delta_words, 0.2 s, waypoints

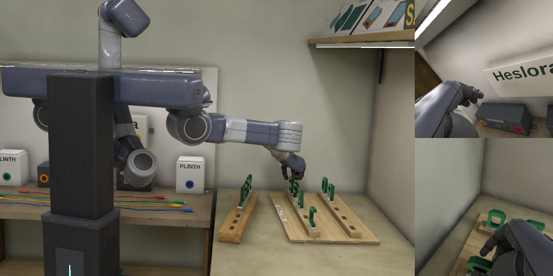R 340 487 1786, -1 87 48, 100 0 2, 13, tips 15 27 124, 15 67 125, 6 43 74, -10 40 66, -21 39 60. L -372 281 1706, -9 92 38, 57 36 -74, 96, tips 15 12 123, 21 -106 124, 4 -106 125, -13 -107 122, -28 -104 102. Base. Camera 1462, 1 19 98, 100 -3 0

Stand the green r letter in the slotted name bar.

R right 0 close 5t500504499i500495499m500500497r500500498l500500498 L right 0 B500500500
